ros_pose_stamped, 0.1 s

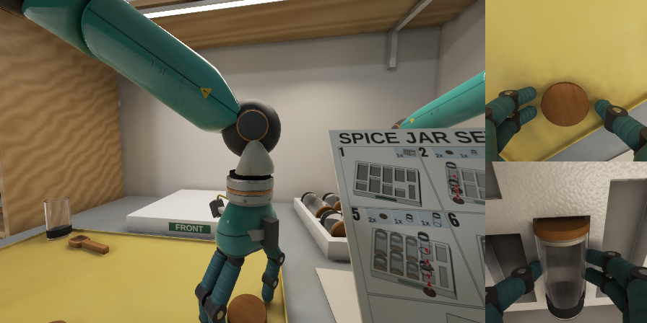R 633 -554 59, 19 0 -98, 21 98 4, 43, tips 0 -33 145, 12 27 146, -12 27 147. L 384 -48 25, -1 2 -100, 53 -85 -2, 64, tips 0 41 145, 12 -41 147, -12 -40 147. Base. Camera 188 -13 236, 99 -14 -8, -14 -99 0
right_pose: {position: {x: 0.6327, y: -0.5540, z: 0.0591}, orientation: {x: 0.105, y: 0.990, z: 0.008, w: 0.096}}
right_gripper: {position: 0.0429}
right_thumb: {thumb_x: 0.0000, thumb_y: -0.0331, thumb_z: 0.1451}
right_index: {index_x: 0.0115, index_y: 0.0273, index_z: 0.1462}
right_middle: {middle_x: -0.0115, middle_y: 0.0265, middle_z: 0.1466}
left_pose: {position: {x: 0.3844, y: -0.0481, z: 0.0253}, orientation: {x: -0.961, y: -0.278, z: 0.002, w: 0.010}}
left_gripper: {position: 0.0639}
left_thumb: {thumb_x: 0.0000, thumb_y: 0.0406, thumb_z: 0.1453}
left_index: {index_x: 0.0115, index_y: -0.0405, index_z: 0.1470}
left_middle: {middle_x: -0.0115, middle_y: -0.0403, middle_z: 0.1466}
base: {forward: 0.0000, left: 0.0000, turn_left: 0.000}

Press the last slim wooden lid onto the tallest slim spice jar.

right_pose: {position: {x: 0.6326, y: -0.5543, z: 0.0581}, orientation: {x: 0.105, y: 0.990, z: 0.007, w: 0.096}}
right_gripper: {position: 0.0295}
right_thumb: {thumb_x: 0.0000, thumb_y: -0.0281, thumb_z: 0.1441}
right_index: {index_x: 0.0115, index_y: 0.0233, index_z: 0.1452}
right_middle: {middle_x: -0.0115, middle_y: 0.0225, middle_z: 0.1456}
left_pose: {position: {x: 0.3846, y: -0.0482, z: 0.0256}, orientation: {x: -0.961, y: -0.278, z: 0.002, w: 0.010}}
left_gripper: {position: 0.0415}
left_thumb: {thumb_x: 0.0000, thumb_y: 0.0284, thumb_z: 0.1453}
left_index: {index_x: 0.0115, index_y: -0.0286, index_z: 0.1470}
left_middle: {middle_x: -0.0115, middle_y: -0.0281, middle_z: 0.1466}
base: {forward: 0.0000, left: -0.0001, turn_left: 0.000}
